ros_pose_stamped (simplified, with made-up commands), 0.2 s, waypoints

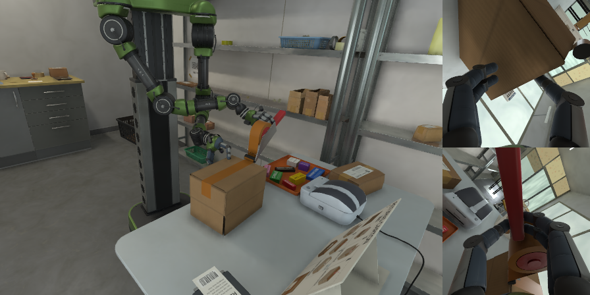R 578 297 325, 99 14 -5, 11 -47 88, 15, tips 0 -16 145, 12 16 146, -12 17 146. L 536 52 176, 88 -24 -40, 46 60 65, 61, tips 0 40 145, 12 -38 147, -12 -38 147. Base. Camera 1349 -533 666, -75 54 -39, 57 82 4
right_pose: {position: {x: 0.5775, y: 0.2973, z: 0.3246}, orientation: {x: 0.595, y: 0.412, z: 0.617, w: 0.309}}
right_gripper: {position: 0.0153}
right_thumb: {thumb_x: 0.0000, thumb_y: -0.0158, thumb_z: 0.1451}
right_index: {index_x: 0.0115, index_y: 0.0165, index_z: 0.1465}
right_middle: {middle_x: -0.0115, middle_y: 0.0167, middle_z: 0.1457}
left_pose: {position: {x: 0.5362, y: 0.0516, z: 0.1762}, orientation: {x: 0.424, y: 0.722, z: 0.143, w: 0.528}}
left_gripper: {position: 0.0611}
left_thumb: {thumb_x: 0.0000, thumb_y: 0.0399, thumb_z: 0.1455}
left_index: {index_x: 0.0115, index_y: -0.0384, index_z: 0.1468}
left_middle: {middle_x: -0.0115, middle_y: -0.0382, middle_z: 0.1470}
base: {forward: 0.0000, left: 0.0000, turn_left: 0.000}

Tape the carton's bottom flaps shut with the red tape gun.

right_pose: {position: {x: 0.5797, y: 0.2974, z: 0.3092}, orientation: {x: 0.600, y: 0.405, z: 0.622, w: 0.298}}
right_gripper: {position: 0.0007}
right_thumb: {thumb_x: 0.0000, thumb_y: 0.0132, thumb_z: 0.1301}
right_index: {index_x: 0.0115, index_y: -0.0085, index_z: 0.1345}
right_middle: {middle_x: -0.0115, middle_y: -0.0082, middle_z: 0.1337}
left_pose: {position: {x: 0.5362, y: 0.0544, z: 0.1676}, orientation: {x: 0.421, y: 0.730, z: 0.136, w: 0.521}}
left_gripper: {position: 0.0459}
left_thumb: {thumb_x: 0.0000, thumb_y: 0.0306, thumb_z: 0.1446}
left_index: {index_x: 0.0115, index_y: -0.0384, index_z: 0.1467}
left_middle: {middle_x: -0.0115, middle_y: -0.0385, middle_z: 0.1471}
base: {forward: -0.0001, left: 0.0000, turn_left: 0.000}
